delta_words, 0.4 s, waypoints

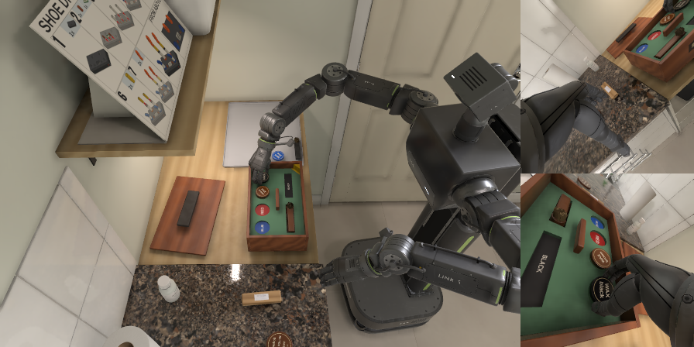R -23 1007 797, -1 100 0, -51 0 -86, 44, tips 13 11 105, 20 67 106, 5 67 105, -9 36 47, -18 35 43. L 188 898 369, 0 100 0, 99 0 -11, 81, tips 13 10 103, 18 -89 104, 3 -90 105, -11 -90 102, -24 -88 86. Base. Camera 1088, -2 78 63, 100 3 0

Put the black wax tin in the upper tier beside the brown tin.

R up 26 away 2 open 6t500497500i500503500m500503500r500500500l500500500 L right 0 B500500500
